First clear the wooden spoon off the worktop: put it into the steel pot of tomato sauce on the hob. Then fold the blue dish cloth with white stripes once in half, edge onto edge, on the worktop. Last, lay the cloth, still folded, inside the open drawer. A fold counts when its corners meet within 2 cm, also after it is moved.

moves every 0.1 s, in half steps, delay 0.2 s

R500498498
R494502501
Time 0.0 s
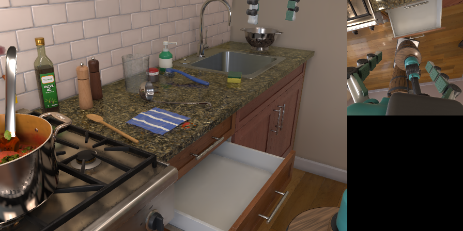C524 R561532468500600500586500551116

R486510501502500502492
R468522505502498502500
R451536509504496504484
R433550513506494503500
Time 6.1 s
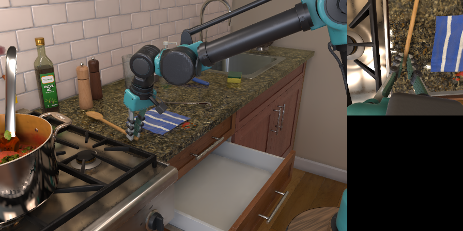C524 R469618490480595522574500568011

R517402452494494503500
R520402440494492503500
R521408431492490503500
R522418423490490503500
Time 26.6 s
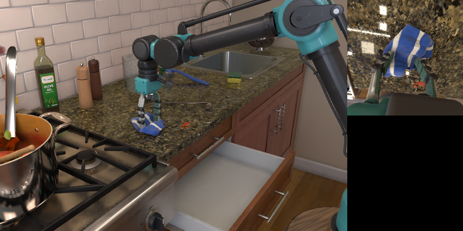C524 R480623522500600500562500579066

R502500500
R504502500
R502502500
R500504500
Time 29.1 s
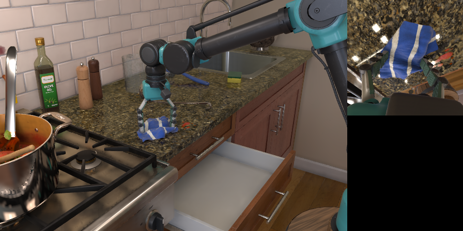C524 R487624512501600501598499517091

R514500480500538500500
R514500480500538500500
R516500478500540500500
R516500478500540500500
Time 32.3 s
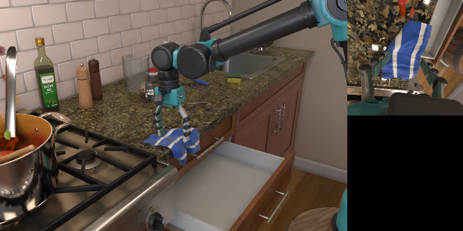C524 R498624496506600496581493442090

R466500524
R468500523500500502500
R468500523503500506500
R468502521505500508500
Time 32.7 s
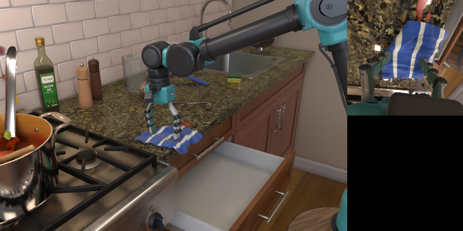C524 R491624501506600496581493442090

R474502519505500508500
R479500514505500508500
R491500507
hold
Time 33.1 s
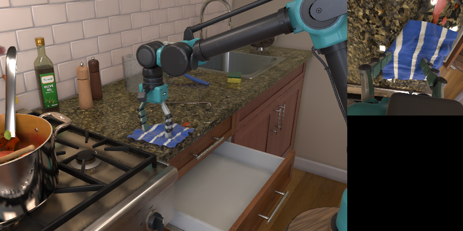C524 R485625506502600498582497442089

hold
hold
R496500504500490500500
R489500511500480500500
R484500516502470502500
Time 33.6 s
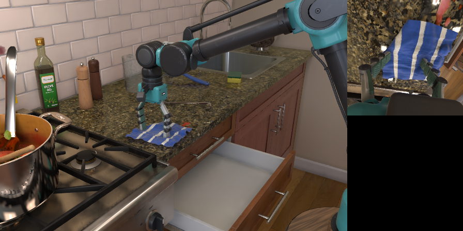C524 R484625507500600499582499442090

R480500518502464502500
R478500518500462500500
R478500518500460500500
R480500518500460502500
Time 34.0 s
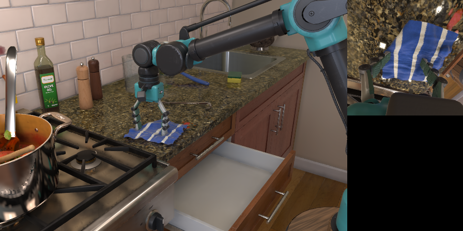C524 R480625510500600500592500460090

R480500518500462502500
R480500518500462502500
R482502518500460502500
R484502516500460502500
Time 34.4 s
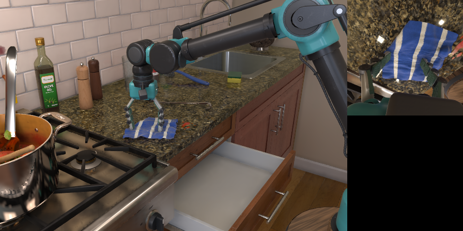C524 R476625513501600500599499484090

R487500511500460500500
R491502507500460502500
R492502505500460502500
R496500502500462502500
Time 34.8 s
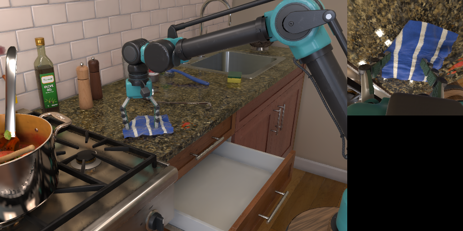C524 R472625517501600500599499516090

R498502500500462502500
R502502498500460502500
R502502498500460502500
R502500498500460500500
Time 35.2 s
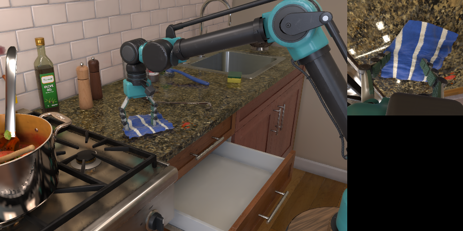C524 R471625518501600500590499543090

R504500498500460500500
R504502496500460500500
R504502496500460500500
R502502498500460500500
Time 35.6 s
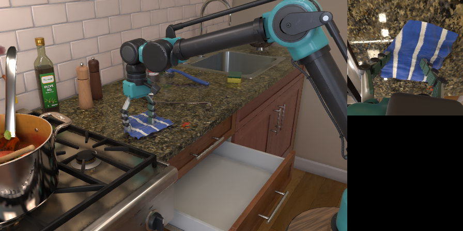C524 R471625518501600500574499567090

R502500498500460500500
R504500498498460500500
R506502495498460500500
R508502495500460500500
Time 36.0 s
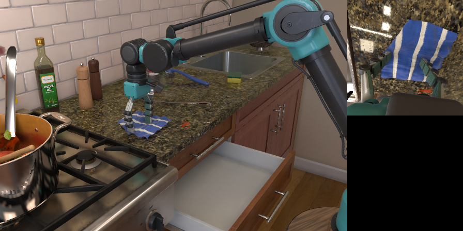C524 R471625518501600501552499585090

R507502493500464502500
R505500493500476500500
hold
R502502498498498500500
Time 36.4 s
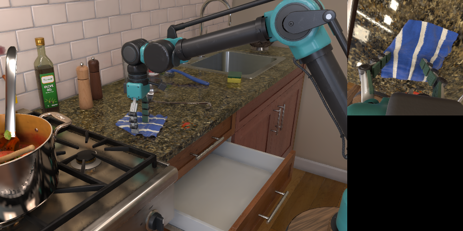C524 R472625517500600501527499596090

hold
hold
R507500493500484500500
R515500486500468500500
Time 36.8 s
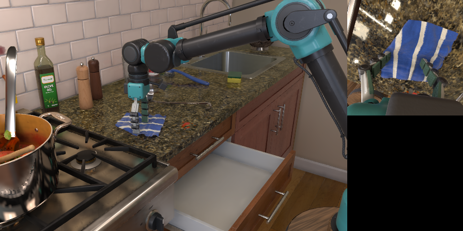C524 R472625517500600501523499597090

R520502482498460500500
R522500482498460500500
R524500479498462500500
R528502477498462500500
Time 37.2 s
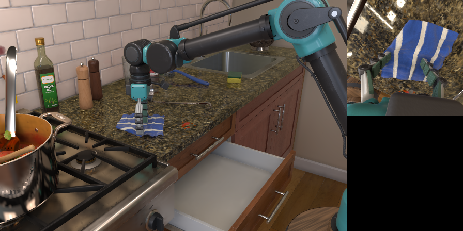C524 R473625515500600501508499600090

R528502475500460500500
R528500475500460498500
R528500477498460498500
R528500477498460498500
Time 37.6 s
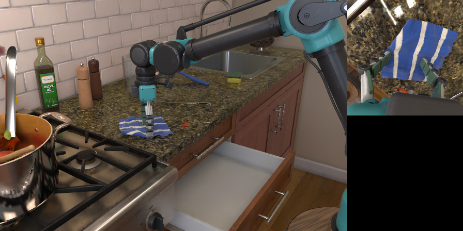C524 R479625511499600501476499597090

R528500477498462500500
R528502477498462500500
R530500477498460498500
R530500475500460498500
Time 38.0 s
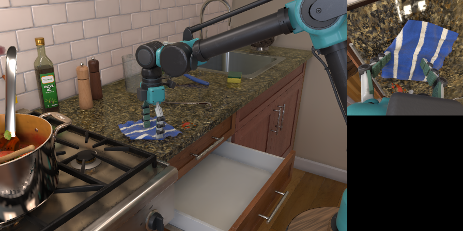C524 R484625506499600501449499586090

R531500473500462498500
R533500472498464498500
R541500468498472498500
R547500465498484498500
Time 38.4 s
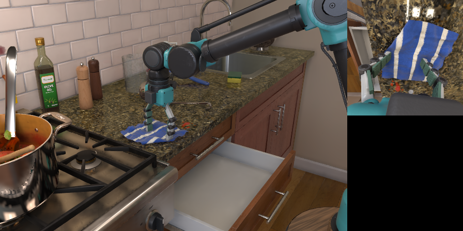C524 R489625501500600501427499569090

R549498465498492496500
R547498467495498494500
R545498467495500494500
R543496469495500494500
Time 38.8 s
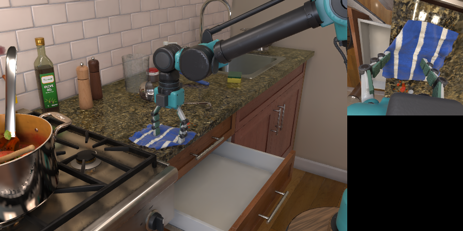C524 R498625495500600500418500558090

R541496472
R541498474497500494500
R536498476497500494500
R528496481
